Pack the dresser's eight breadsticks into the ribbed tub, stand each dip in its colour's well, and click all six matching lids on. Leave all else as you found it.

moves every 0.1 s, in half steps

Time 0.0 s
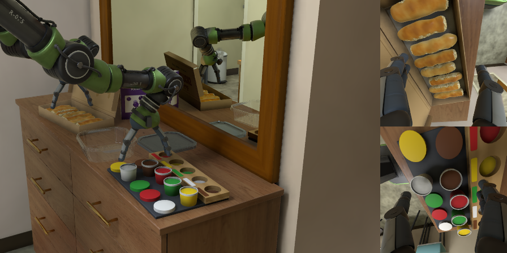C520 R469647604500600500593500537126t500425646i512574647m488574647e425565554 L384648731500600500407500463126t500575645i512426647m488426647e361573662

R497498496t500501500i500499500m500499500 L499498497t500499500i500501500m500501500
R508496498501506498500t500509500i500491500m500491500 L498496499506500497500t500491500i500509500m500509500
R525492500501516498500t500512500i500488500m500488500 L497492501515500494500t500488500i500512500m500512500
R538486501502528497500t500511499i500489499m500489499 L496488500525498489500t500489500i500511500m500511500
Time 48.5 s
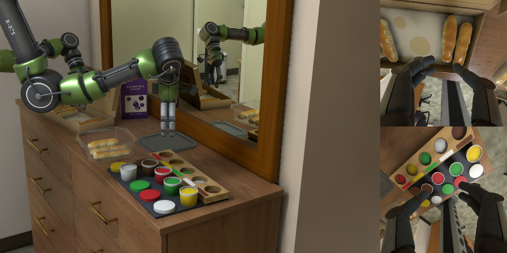C520 R487620589500600500502500400057t500462645i512537646m488537646e404589571 L395644719500600500567500426034t500526645i512475647m488475647e322591672

hold
L498500499
L499500497
hold
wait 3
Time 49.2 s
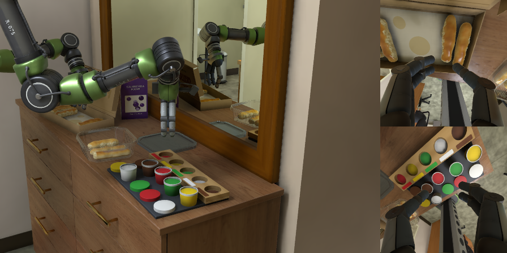C520 R487620589500600500502500400057t500462645i512537646m488537646e404589571 L396644719500600500567500426034t500526645i512475647m488475647e322591672

L502518508497500498500t500508500i500492500m500491500
L509538517492500493500t500513500i500487500m500487500
L518562529488500489500t500511500i500489500
L523574533485500485500
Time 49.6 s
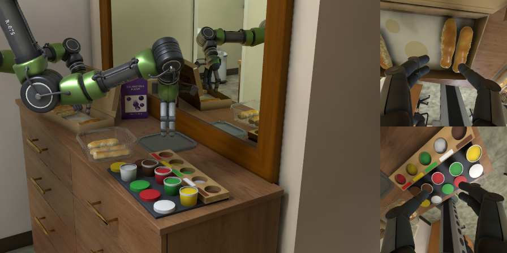C520 R487620589500600500502500400057t500462645i512537646m488537646e404589571 L398651722504600496567494426057t500538645i512464647m488464647e324590674

L520572530488498489500
L513562521491498491500
L506548510
L500540504
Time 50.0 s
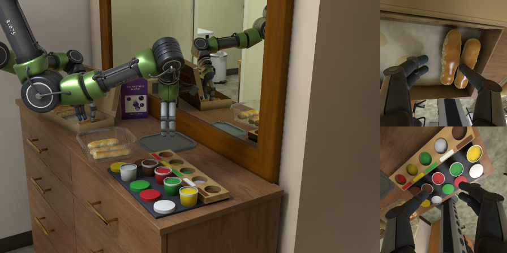C520 R487620590500600500502500400057t500462645i512537646m488537646e404589571 L400661725508599490567487427059t500539645i512463647m488463647e327588680

L498526499
hold
hold
hold
hold
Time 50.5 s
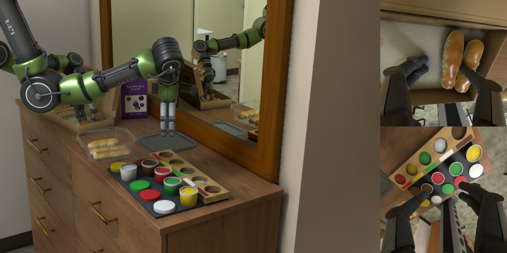C520 R487620589500600500502500400057t500462645i512537646m488537646e404589571 L400663725509599491567487427059t500539645i512463647m488463646e328587681

L494504503495500497500t500495500i500505500m500505500
L489502508491500492500
L488502509487500490500t500495500i500505500m500505500
L488504509489502491500t500495500i500505500m500505500
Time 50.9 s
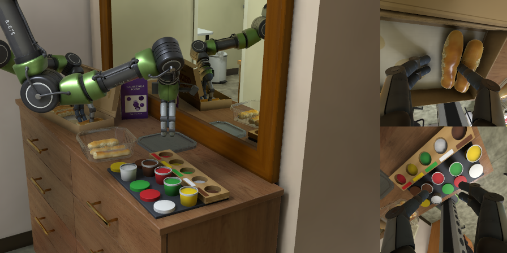C520 R487620589500600500502500400057t500462645i512537646m488537646e404589571 L399663727512598487566482427050t500534645i512467646m488467646e328587682

L493504505492502493500t500495500i500505500m500504500
L494504503494500494500t500498500i500500501m500500501
Lt500496499i500502500m500502500
Lt500493499i500504500m500505500
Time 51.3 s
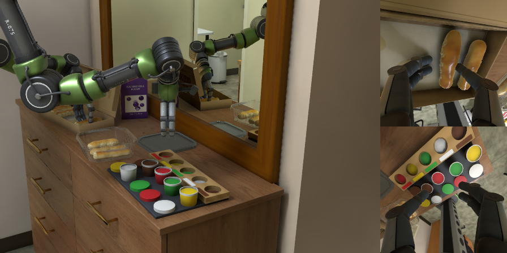C520 R487620589500600500502500400057t500462645i512537646m488537646e404589571 L399663727515598484566478428043t500531645i512471646m488471646e328586684

Lt500491498i500506499m500506499
Lt500492498i500506499m500506499
Lt500503501i500499501m500498501
Lt500506502i500496502m500496502
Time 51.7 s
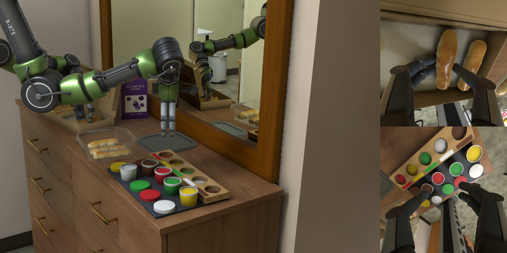C520 R487620589500600500502500400057t500462645i512537646m488537646e404589571 L399663727515597483566478428034t500526644i512475645m488476645e328586684

Lt500507502i500495502m500495502
Lt500503501i500495502m500494502
Lt500500501i500495501
Lt500499500i500494502m500494502
L497502496506500506500t500497499i500500501m500500501
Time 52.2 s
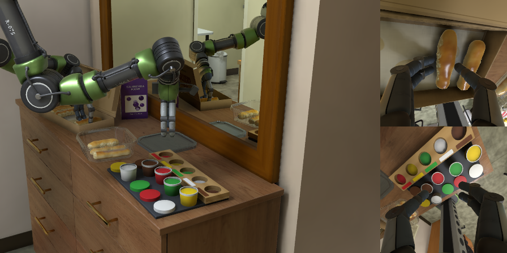C520 R487620589500600500502500400057t500462645i512537646m488537646e404589571 L399663727515597484566478428038t500530646i512474646m488474646e328586684

L503502490518500517500i500499500m500499500
L507504488526500524500t500498500i500499500m500499500
L507504488529500526500
L505502491522500519500
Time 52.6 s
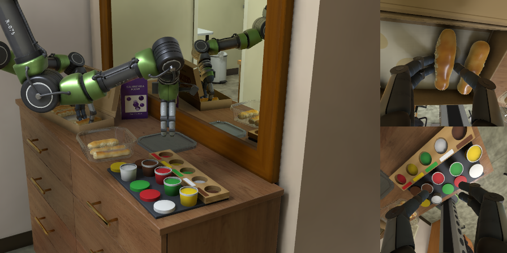C520 R487620590500600500502500400057t500462645i512537646m488537646e404589571 L400664726503600497567496426036t500527646i512474646m488474647e328587680

L500500496515500511500
hold
L497498501502500501500
hold
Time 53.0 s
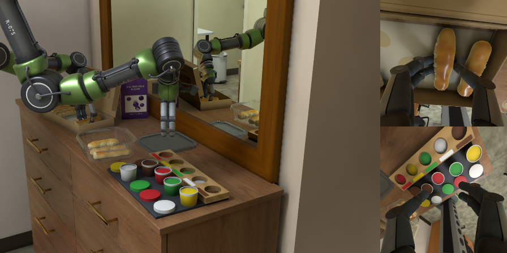C520 R487620589500600500502500400057t500462645i512537646m488537646e404589571 L400664726500600501567501426036t500527646i512474647m488474647e329588679

hold
Lt500495500i500504500m500504500
L497498498498502499500t500494500i500505500m500505500
Lt500494500i500505500m500505500
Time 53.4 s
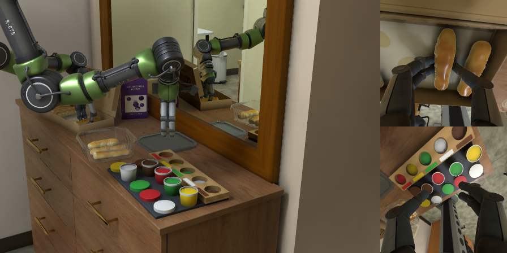C520 R487620589500600500502500400057t500462645i512537646m488537646e404589571 L400664726500600500567500426030t500523646i512476647m488477647e329588679

Lt500494500i500505500m500505500
L498500499i500505500m500505500
Lt500498500i500502500m500502500
Lt500496498i500503499m500503499
Lt500495498i500503499
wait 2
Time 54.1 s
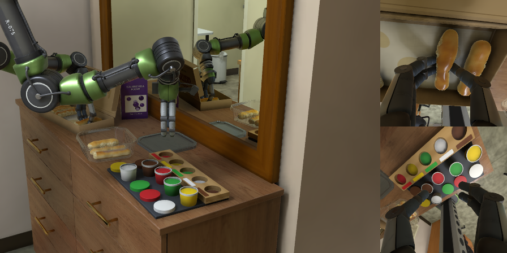C520 R487620589500600500502500400057t500462645i512537646m488537646e404589571 L400664726500600500567500425021t500518645i512479647m488480647e329588679

L495480497
L494460494
L494438483502502501500t500498500
L496428466503504502500
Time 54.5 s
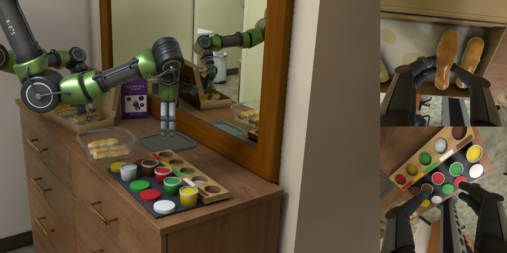C520 R487620589500600500502500400057t500462645i512537646m488537646e404589571 L399658724500600500566501425021t500518645i512480647m488480647e327588678

L501422436503506504500
L509424414504506505500
L521436393502508505500
L536452383500510504500
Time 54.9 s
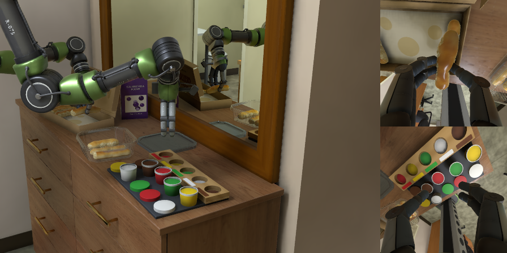C520 R487620589500600500502500400057t500462645i512537646m488537646e404589571 L402646710497600503563504423021t500518646i512480647m488480646e324591670

L551468380497514505500
L561478383496516503500
L567484384496516503500
L571488386496516500500
